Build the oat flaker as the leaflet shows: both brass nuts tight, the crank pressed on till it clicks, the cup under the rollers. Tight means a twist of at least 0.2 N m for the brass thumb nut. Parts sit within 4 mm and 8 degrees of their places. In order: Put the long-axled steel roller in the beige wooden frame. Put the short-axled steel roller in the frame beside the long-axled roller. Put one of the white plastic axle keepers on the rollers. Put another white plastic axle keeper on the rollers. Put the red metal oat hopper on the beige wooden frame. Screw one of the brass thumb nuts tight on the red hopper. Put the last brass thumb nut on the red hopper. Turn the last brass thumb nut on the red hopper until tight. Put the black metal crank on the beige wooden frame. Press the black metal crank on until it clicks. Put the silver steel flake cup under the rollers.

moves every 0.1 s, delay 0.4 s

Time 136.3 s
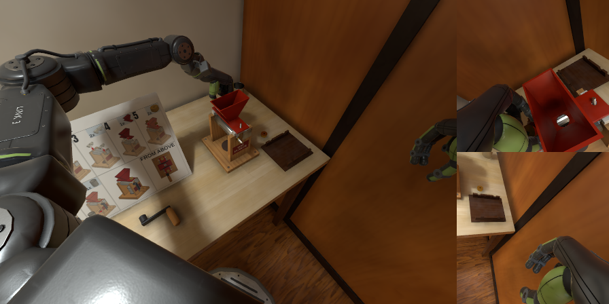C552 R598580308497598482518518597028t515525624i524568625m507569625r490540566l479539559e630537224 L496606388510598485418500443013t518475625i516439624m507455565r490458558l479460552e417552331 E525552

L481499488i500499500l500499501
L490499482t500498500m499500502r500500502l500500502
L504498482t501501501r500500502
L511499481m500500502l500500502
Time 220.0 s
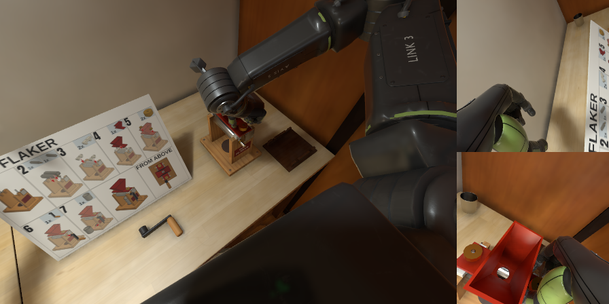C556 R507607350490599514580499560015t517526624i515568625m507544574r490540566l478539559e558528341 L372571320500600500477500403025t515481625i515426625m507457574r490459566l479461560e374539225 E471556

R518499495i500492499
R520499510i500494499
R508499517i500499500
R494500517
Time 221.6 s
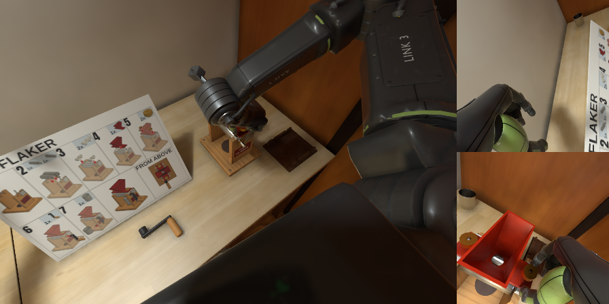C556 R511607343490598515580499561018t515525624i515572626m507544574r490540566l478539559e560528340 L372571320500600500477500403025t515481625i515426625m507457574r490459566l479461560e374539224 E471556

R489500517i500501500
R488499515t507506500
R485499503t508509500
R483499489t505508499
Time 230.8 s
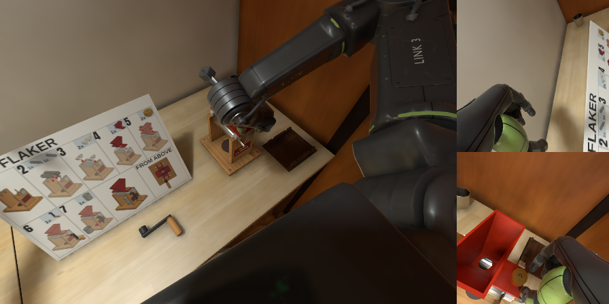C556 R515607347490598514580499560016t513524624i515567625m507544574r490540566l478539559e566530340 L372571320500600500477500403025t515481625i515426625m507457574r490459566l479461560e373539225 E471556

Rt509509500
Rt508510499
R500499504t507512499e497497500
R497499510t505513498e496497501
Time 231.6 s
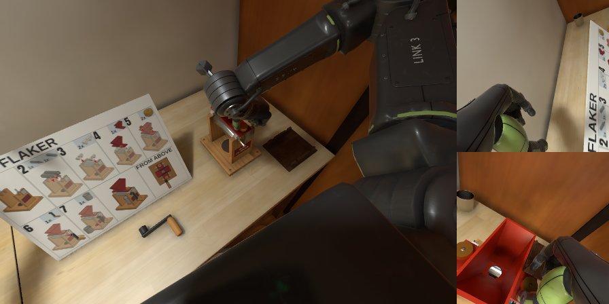C556 R512607352490598514580499561018t519523625i515568625m507544574r490540566l479539559e564529340 L372571321500600500477500403025t515481625i515426625m507457574r490459566l479461560e374539225 E471556

R510499483t496493501
R514500481
R516500487i500492499
R520499503i500491499
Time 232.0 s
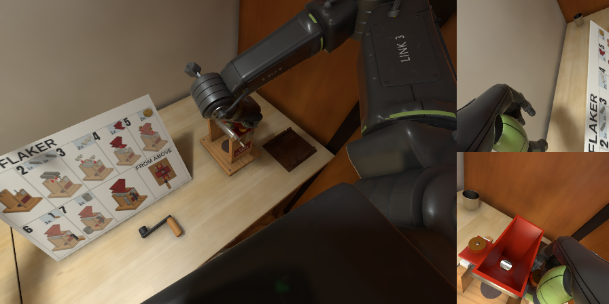C556 R507607348490598515580499560013t517530624i516571626m507544574r490540566l478539559e558529341 L372571320500600500477500403025t515481625i515426625m507457574r490459566l479461560e374539224 E471556

R515499515i500496500
R501500517i499500500
R491500517i500502500
R489500518t504504500
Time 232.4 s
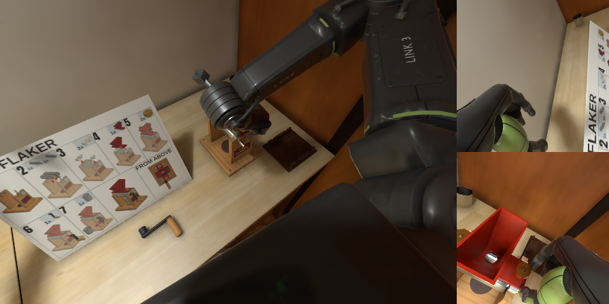C556 R514607345490598515580499561015t515525624i515568625m507544574r490540566l478539559e564529340 L372571320500600500477500403025t515481625i515426625m507457574r490459566l479461560e374539225 E471556

R487499510t507508500i500501500
R483499495t506510499
R487499484t502504499
R500499482t499500500e494497501
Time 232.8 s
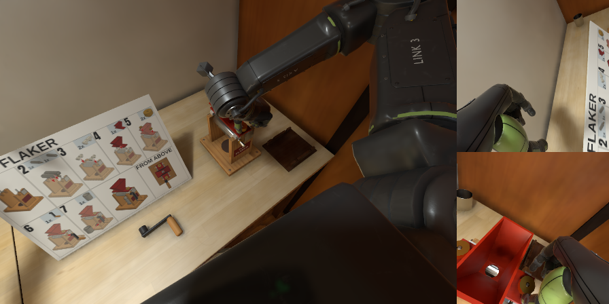C556 R512607352490599514579499561023t511518625i515568625m507544574r490540566l479539559e564530341 L372571321500600500477500403025t515481625i515426625m507457574r490459566l479461560e374539225 E471556

R510499483e503497499
R513499481
R516499488t500499500i500493499
R520499503i500491499
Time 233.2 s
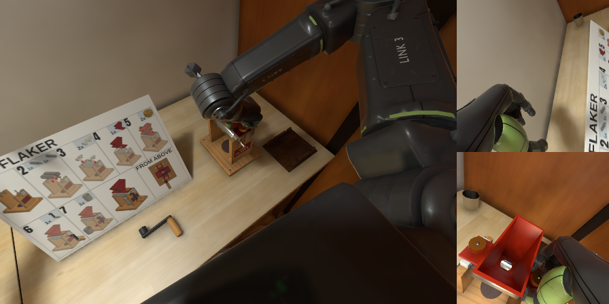C556 R507607348490598515580499560016t516527624i515572626m507544574r490540566l479539559e558529341 L372571320500600500477500403025t515481625i515426625m507457574r490459566l479461560e374539224 E471556

R515500514i500497500
R501500517
R491499517i500501500
R489499517t504504500
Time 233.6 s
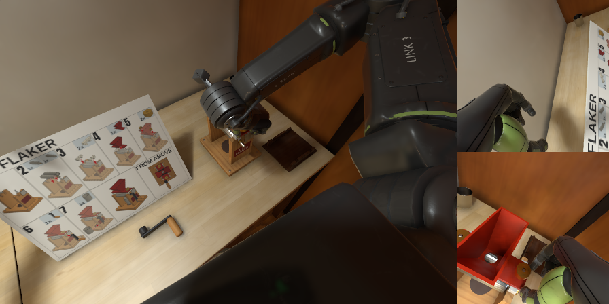C556 R514607345490598515580499561016t515525624i515568625m507544574r490540566l479539559e564529340 L372571320500600500477500403025t515481625i515426625m507457574r490459566l479461560e374539225 E471556

R487499510t507508500
R482500496t506510499
R486499485t502505499
R500499482t500501500
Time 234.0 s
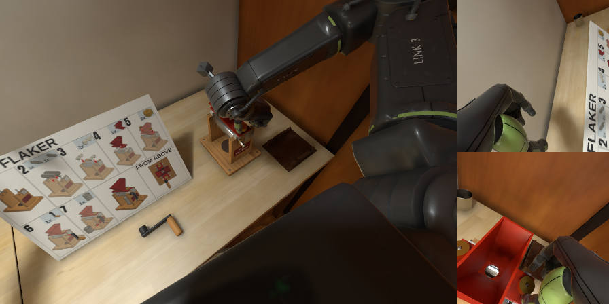C556 R512607352490599514579499561023t511518625i515568625m507544574r490540566l479539559e564530341 L372571321500600500477500403025t515481625i515426625m507457574r490459566l479461560e374539225 E471556

R511499482t499498500
R514499481e505497498
R516499488t499499500i499493499
R520499503i500492499
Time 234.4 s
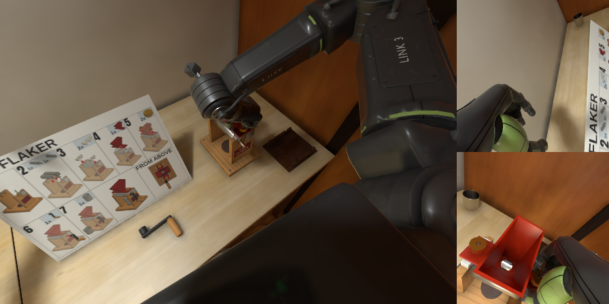C556 R507607348490598515580499560015t516527624i515571626m507544574r490540566l479539559e558529341 L372571320500600500477500403025t515481625i515426625m507457574r490459566l479461560e374539224 E471556

R515499514i500497499
R501500517i501500500
R492500513i500501500
R494499508
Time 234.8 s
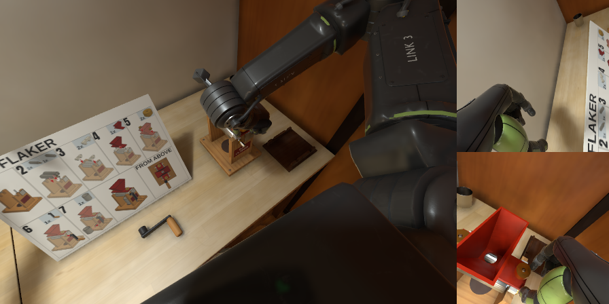C556 R514607345490598515580499561016t515525624i515568625m507544574r490540566l478539559e564529340 L372571320500600500477500403025t515481625i515426625m507457574r490459566l479461560e374539225 E471556

R498499504t508506500
Rt509508499
Rt508510499
R501499503t506511499
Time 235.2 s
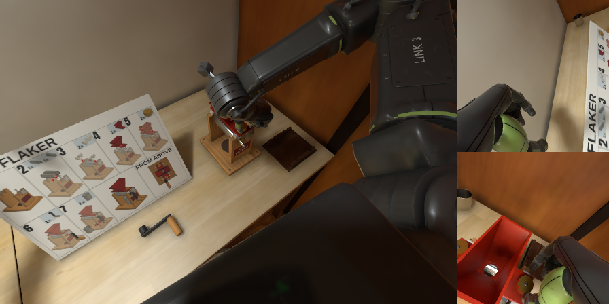C556 R513607350490599514579499561021t509519625i515568625m507544574r490540566l478539559e565529340 L372571321500600500477500403025t515481625i515426625m507457574r490459566l479461560e374539225 E471556

R498499509t505512498
R492499509t503513498
R485500497t501512498
R484499485t498502500
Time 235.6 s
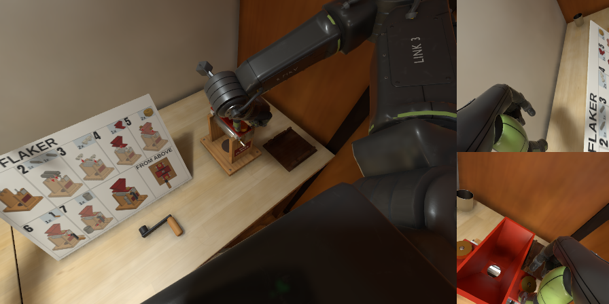C556 R513607351490599514579499561021t516519625i515568625m507544574r490540566l479539559e565529340 L372571321500600500477500403025t515481625i515426625m507457574r490459566l479461560e374539225 E471556

R496498482t497495501
R509499483t497493501
R514500482t497495501
R516500485i499494499
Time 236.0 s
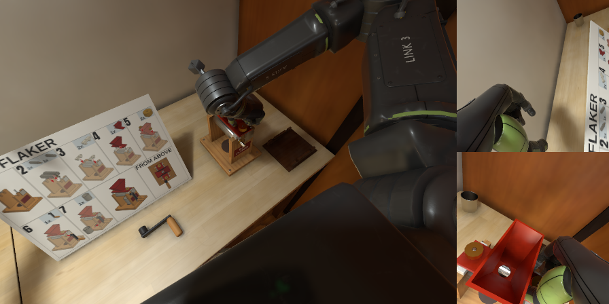C556 R507607350490598514580499560009t519532623i515568625m507544574r490540566l479539559e558529341 L372571320500600500477500403025t515481625i515426625m507457574r490459566l479461560e374539224 E471556

R519499499t499499500i500492499
R517499512e522498495
R504500517i500499500
R493500515
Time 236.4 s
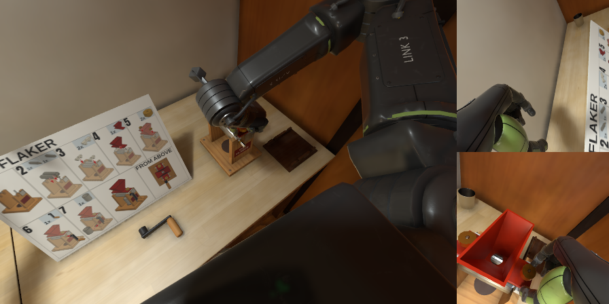C556 R511607343490598514580499560017t515525625i515571626m507544574r490540566l478539559e561529341 L372571320500600500477500403025t515481625i515426625m507457574r490459566l479461560e374539224 E471556

R493499509i500501500
Rt507506500
R501499502t508508500
Rt509509499
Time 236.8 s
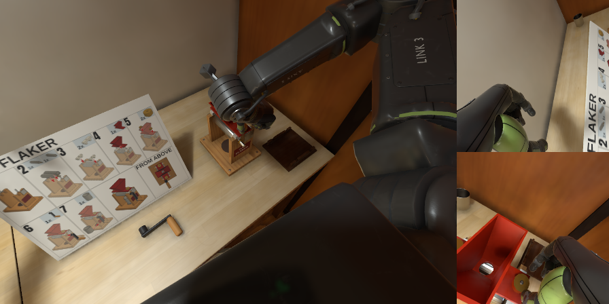C556 R514607349490599514580499561020t509520624i515568625m507544574r490540566l478539559e565529340 L372571321500600500477500403025t515481625i515426625m507457574r490459566l479461560e373539225 E471556

R501499503t508510499
R498499509t508512498
R493499511t507513498
R486500501t505514498
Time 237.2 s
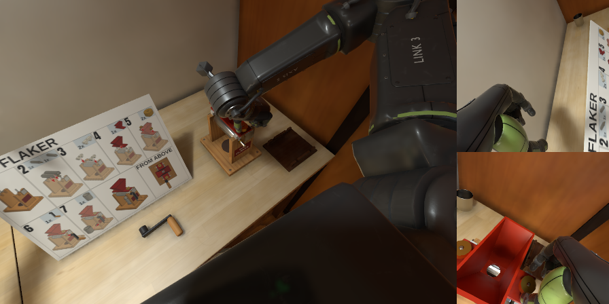C556 R513607350490599514579499561022t512519625i515568625m507544574r490540566l479539559e565529340 L372571321500600500477500403025t515481625i515426625m507457574r490459566l479461560e374539225 E471556

R483500487t500504499
R494498482t496496501
R507498482t496494501
R513499482t496495501
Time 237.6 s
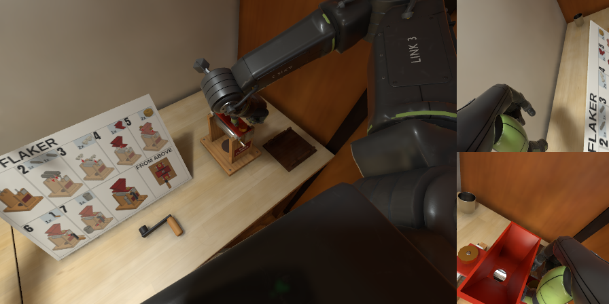C556 R509607352490599514580499560011t520530623i515568625m507544574r490540566l478539559e561529341 L372571320500600500477500403025t515481625i515426625m507457574r490459566l479461560e374539225 E471556

R515500483i499494499
R519500495i499491499
R519499511i500494499
R507499517t500499500i500499500e512498497
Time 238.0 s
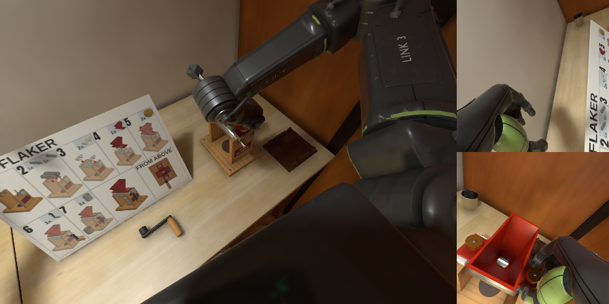C556 R509607345490598515580499561018t516527624i516576626m507544574r490540566l479539559e560529340 L372571320500600500477500403025t515481625i515426625m507457574r490459566l479461560e374539224 E471556

R494500516i500501500e497497501
R492500510e494498502
Rt509503500
Rt509506500
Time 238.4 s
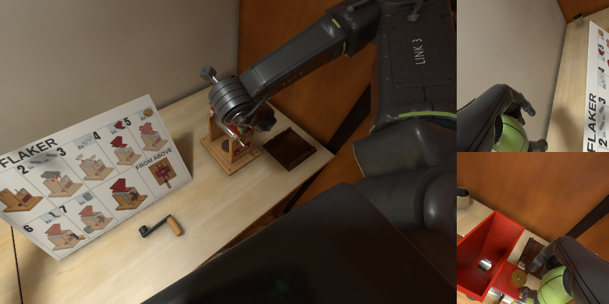C556 R515607348490599514580500561017t512524624i515567625m507544574r490540566l478539559e566529340 L372571320500600500477500403025t515481625i515426625m507457574r490459566l479461560e373539225 E471556

R501499502t509508500
R501499503t510510499
R498499509t510511499
R493499512t510512499
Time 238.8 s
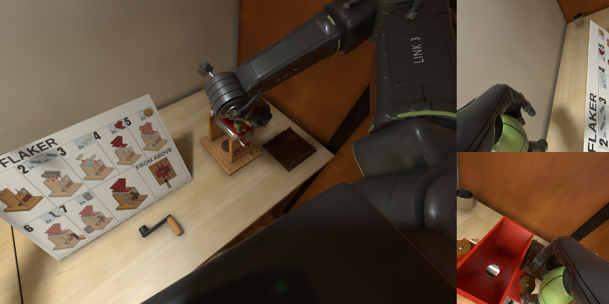C556 R513607350490599514579500561022t510519624i515568625m507544574r490540566l478539559e565529340 L372571321500600500477500403025t515481625i515426625m507457574r490459566l479461560e374539225 E471556

R485499502t510514498
R482500487t501507499
R494499482t496498500
R507498482t494495501
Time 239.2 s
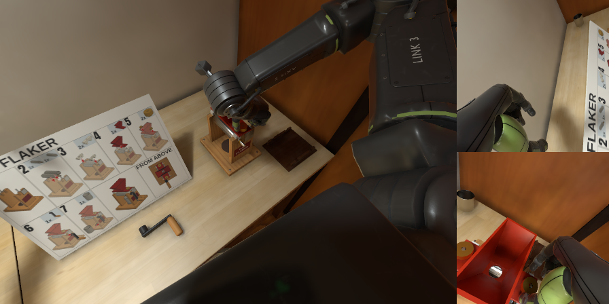C556 R511607353490598514580499561016t519525625i515568625m507544574r490540566l478539559e563529341 L372571321500600500477500403025t515481625i515426625m507457574r490459566l479461560e374539225 E471556

R514499482t495494501
R518500482i499497500
R522499492i499491499
R520498509i499493499
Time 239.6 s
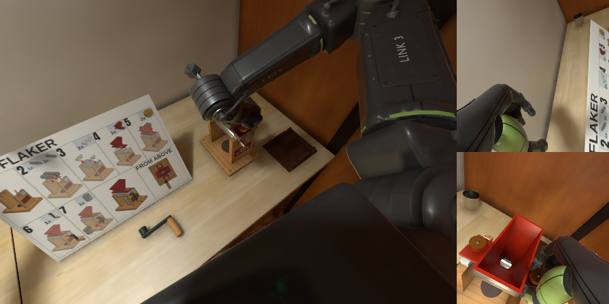C556 R508607347489598515580499561014t518529624i517572626m507544574r490540566l478539559e559529341 L372571320500600500477500403025t515481625i515426625m507457574r490459566l479461560e374539224 E471556

R507500517i499498500
R493500519i499501500e496498501
R488500518500500500500e491497502
R487499515t507505500e489498502
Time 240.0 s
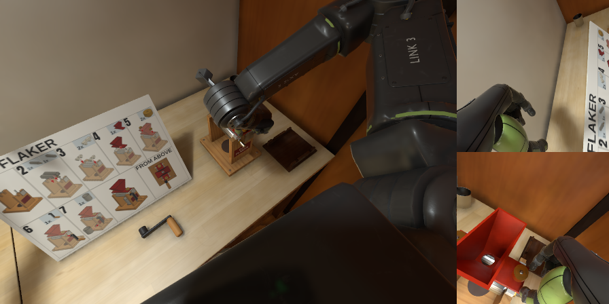C556 R515607346490598514580499561016t515525625i516568625m507544574r490540566l479539559e566530340 L372571320499600501477501403025t515481625i515426625m507457574r490459566l479461560e373539225 E471556

R483499503t511509500e479498503
R483500488t506509499e476499504
R494499482t501502500
R508498482t499499500
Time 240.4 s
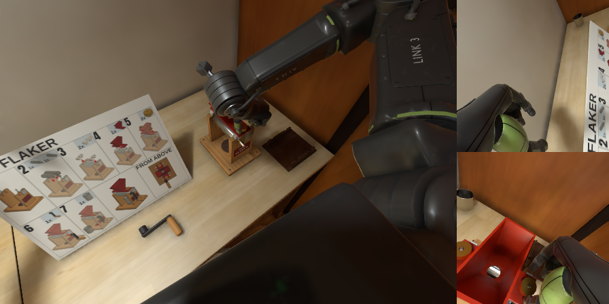C556 R511607353490599514579500561022t512519625i515568625m507544574r490540566l479539559e563529341 L372571321500600500477500403025t515481625i515426625m507457574r490459566l479461560e374539226 E471556

R513499482
R515500482i499495499
R519499496i500492499
R519498511i500494499
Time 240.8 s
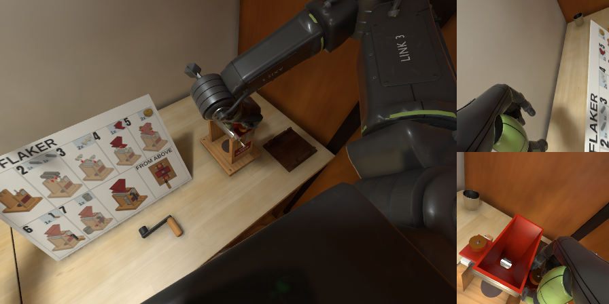C556 R508607347490598515579499561017t516526624i516573626m507544574r490540566l479539559e559528341 L372571320500600500477500403025t515481625i515426625m507457574r490459566l479461560e374539224 E471556

R507499517i500499500
R495500516
R493500510t503502500
Rt508505500
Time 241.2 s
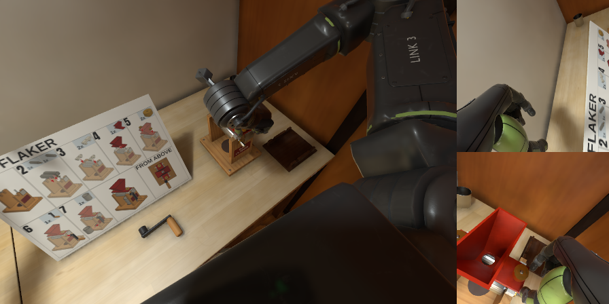C556 R515607346490598514579500561016t515525624i515568625m507544574r490540566l479539559e566529340 L372571320500600501477500403025t515481625i515426625m507457574r490459566l479461560e374539225 E471556

Rt510506500
Rt512507500
R499499504t513508500
R497499507t514509500
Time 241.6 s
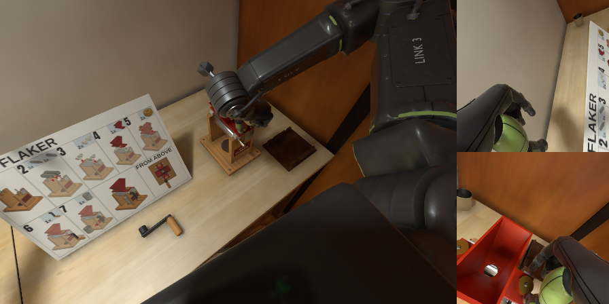C556 R513607350490599513579500561020t507520624i515568625m507544574r490540566l479539559e565529340 L372571321500600500477500403025t515481625i515426625m507457574r490459566l479461560e374539226 E471556

R494499510t516510499
R492499510t517512499
R495500503t512514498
R500499490t499502500
R503498483t493496501
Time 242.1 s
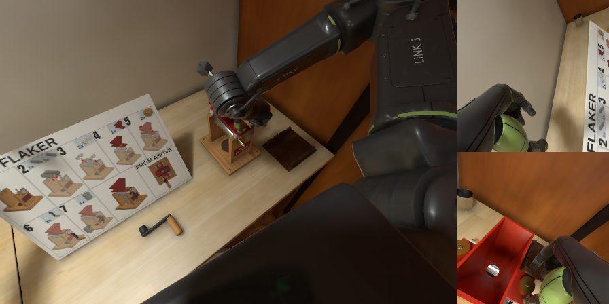C556 R512607352490599514579500561022t513519625i515568625m507544574r490540566l479539559e564529341 L372571321500600500477500403025t515481625i515426625m507457574r490459566l479461560e373539226 E471556

R503498487t492494501
Rt493495500
Rt496498500
hold
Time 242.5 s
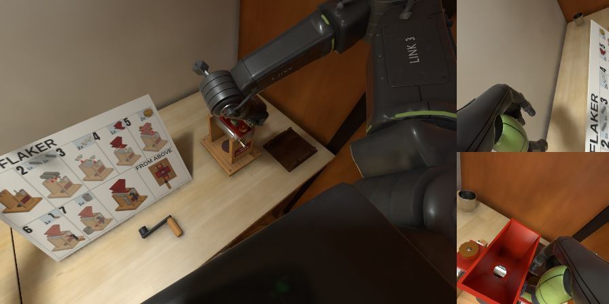C556 R511607349490598514580499561012t522529624i515568625m507544574r490540566l479539559e563529340 L372571320500600500477500403025t515481625i515426625m507457574r490459566l479461560e374539224 E471556

hold
R501499500500499500500i500501500
R500499499499493498500t500499500i500502500
R500500499497486496500e504495499
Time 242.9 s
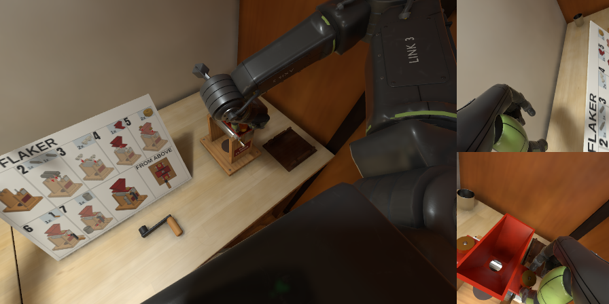C556 R511607348490598514580499561016t515525624i515568625m507544574r490540566l479539559e562529341 L372571320500600500477500403025t515481625i515426625m507457574r490459566l479461560e374539225 E471556

R500500500496483496500i500501500
R500500501496483496500
R500500501497483496500
R500500500497483496500
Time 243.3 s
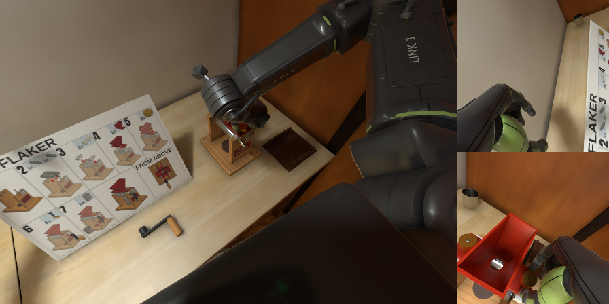C556 R511607348492599511573499569018t514524624i515570625m507544574r490540566l479539559e563529340 L372571320500600500477500403025t515481625i515426625m507457574r490459566l479461560e374539225 E471556

R500500500496483495500
R500500500497484496500
R500499500498490498500
R501499499
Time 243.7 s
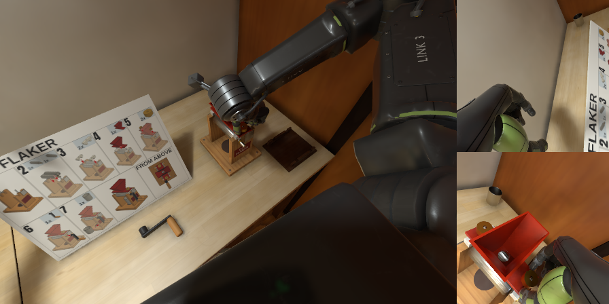C556 R511608348496600504552499585018t514524624i515570625m507544574r490540566l479539559e567528339 L372571320500600500477500403025t515481625i515426625m507457574r490459566l479461560e374539225 E471556

hold
hold
Rt501506500i500495500
hold
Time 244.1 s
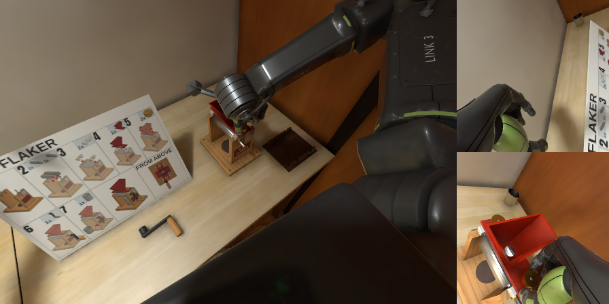C556 R510608348500600500538500592018t514524624i515570625m507544574r490540566l479539559e569527338 L372571320500600500477500403025t515481625i515426625m507457574r490459566l479461560e374539225 E471556

Ri500495500
Rt500500499i500494500
Rt501507498i501493498
Rt502521493i503480493m500500498r500500498l500500498
Rt504534487i506469486m500500497r500500497l501500497
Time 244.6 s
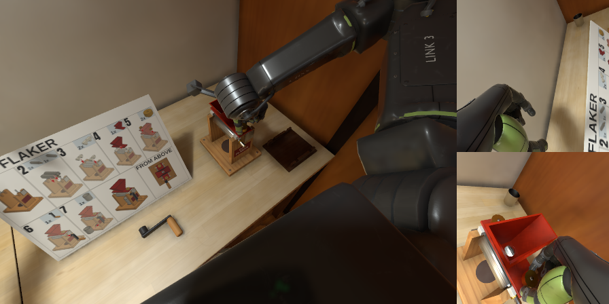C556 R511608348500600500539500592012t515527625i515566626m507544574r490540566l479539559e569527338 L372571320500600500477500403025t515481625i515426625m507457574r490459566l479461560e374539225 E471556

Ri505471487
Rt505534486i506469486m500500497r500500497l501501497
Rt506536484i507466483m500500497r500500497
Rm500500497l501500498
Rm500500497r500500497l500500498
Rm500500497l500500498
